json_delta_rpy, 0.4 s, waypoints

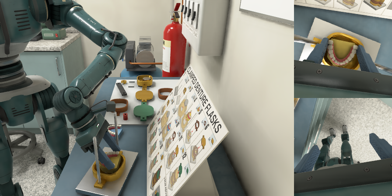R 377 -176 1225, 0 0 -100, 0 -100 0, 110. L 558 124 899, 39 36 -85, 68 -73 1, 63. Base. Camera 1038 -150 1347, -69 58 -43, 65 76 0

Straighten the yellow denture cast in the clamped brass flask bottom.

{"right": {"position": {"x": 0.1, "y": -0.2, "z": -0.1}}, "left": {"position": {"x": 1.5, "y": -1.3, "z": 4.0}, "rotation": {"roll": 0.0, "pitch": 0.0, "yaw": -3.0}, "grip": 0.48}, "base": {"forward": 0.0, "left": -0.1, "turn_left": 0.0}}
